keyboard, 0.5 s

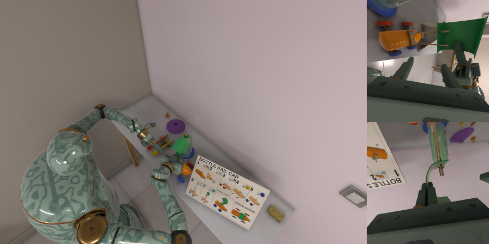R -13 957 572, 49 37 79, -86 3 51, 3. L -135 994 624, 70 56 -45, 29 -80 -53, 70. Base. Camera 1230, 0 76 65, 100 0 0

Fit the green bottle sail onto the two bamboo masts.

R> f54 s1 z2
